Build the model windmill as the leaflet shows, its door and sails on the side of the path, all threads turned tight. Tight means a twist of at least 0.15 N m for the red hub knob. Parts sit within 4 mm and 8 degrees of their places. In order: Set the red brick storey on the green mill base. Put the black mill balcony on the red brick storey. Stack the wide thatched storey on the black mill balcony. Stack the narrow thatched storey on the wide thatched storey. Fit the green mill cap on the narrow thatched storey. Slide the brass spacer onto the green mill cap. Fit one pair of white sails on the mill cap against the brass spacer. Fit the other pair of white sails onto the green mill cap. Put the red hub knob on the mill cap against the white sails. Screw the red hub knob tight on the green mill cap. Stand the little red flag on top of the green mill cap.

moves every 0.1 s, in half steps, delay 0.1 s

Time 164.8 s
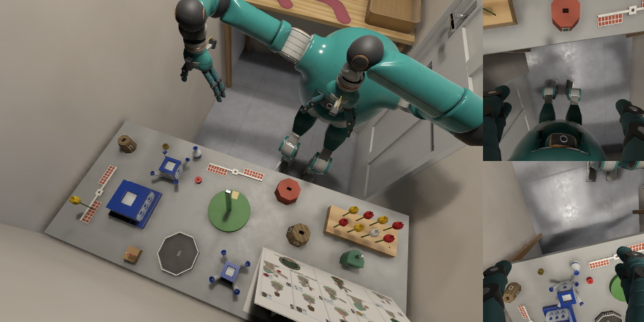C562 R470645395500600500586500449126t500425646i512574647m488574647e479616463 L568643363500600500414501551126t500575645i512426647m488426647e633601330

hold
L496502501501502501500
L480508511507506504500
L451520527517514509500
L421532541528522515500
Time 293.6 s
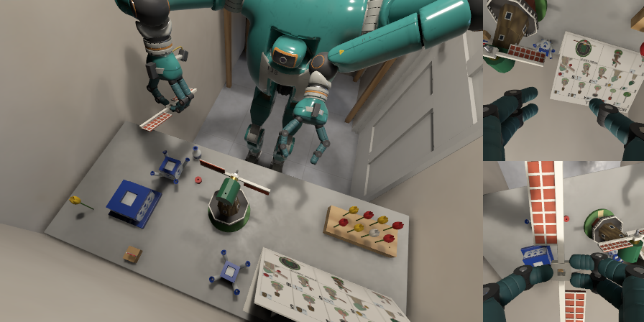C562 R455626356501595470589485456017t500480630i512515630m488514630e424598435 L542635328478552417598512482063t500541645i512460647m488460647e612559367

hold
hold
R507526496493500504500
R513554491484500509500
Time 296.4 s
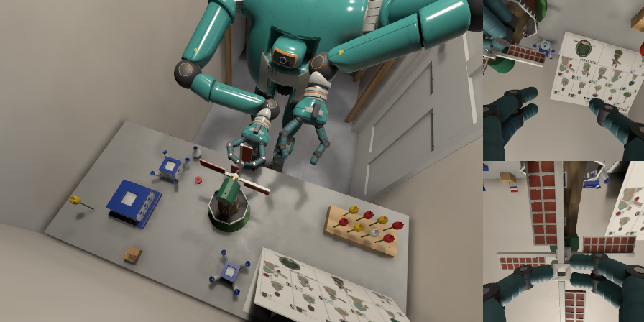C562 R502656328459499409591504459017t500481629i512515631m488514630e458644407 L541635328478552417598512482063t500541645i512460647m488460647e612559367

R494498481503504500500t500508496
R492500483
R492498483
R493500484
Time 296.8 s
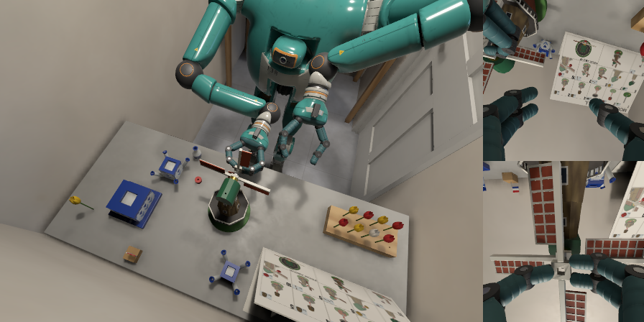C562 R501656324457500410590504457016t500481629i512514631m488514630e459643406 L542635327478552417598512482063t500541645i512460647m488460647e612559367

R495500483
R495502483
R493500484
hold
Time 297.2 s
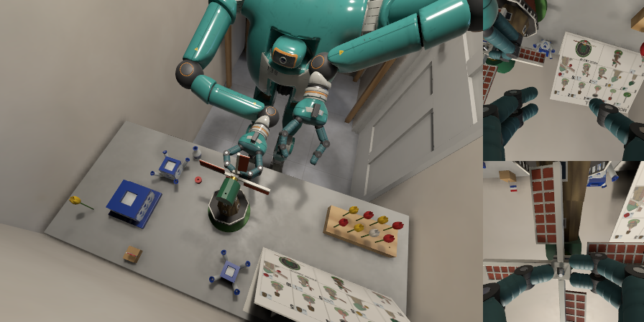C562 R499656320457500410590504457016t500481629i512514631m488514631e459643406 L542635328478552417598512482063t500541645i512460647m488460647e612559367

hold
hold
Rt500506497i500495498m500495498
Rt500502499i500498499m500498499
Rt500499500i500501500m500501500
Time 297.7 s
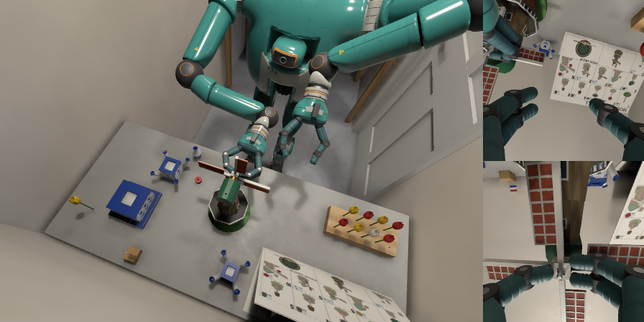C562 R499656320457500410590504457017t500481629i512514631m488514631e459643406 L542635328478552417598512482063t500541645i512460647m488460647e612559367

Rt500498500i500502500m500502500
Rt500496500i500504500m500504500
Rt500495501i500505500m500505500
Rt500491501i500510500m500510500
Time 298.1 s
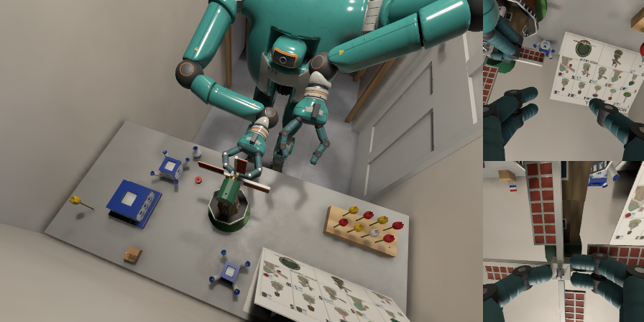C562 R499656320457500410590504457023t500477629i512517630m488517631e459643406 L542635327478552417598512482063t500541645i512460647m488460647e612559367

Rt500494501
Rt500498500
Rt500501500
Rt500502500
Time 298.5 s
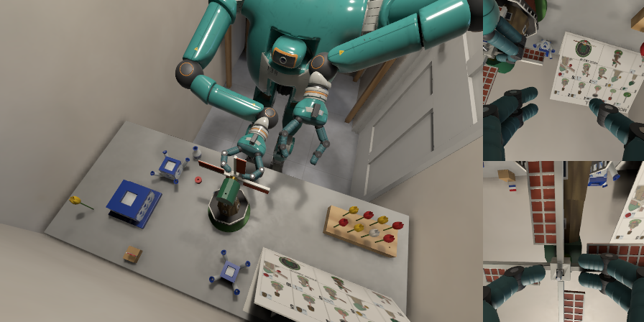C562 R499656320457500410590504457036t500472629i512525631m488525631e459643406 L542635328478552417598512482063t500541645i512460647m488460647e612559367

hold
hold
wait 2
R501500501
R503500503
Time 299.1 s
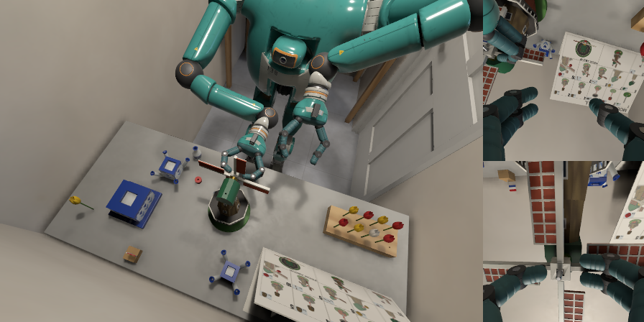C562 R499656320457500410590504457035t500473629i512526631m488526631e459643406 L542635328478552417598512482063t500541645i512460647m488460647e612559367

R508500517
R516500532e501502501
R521500543e503504500
R522500545e504508502
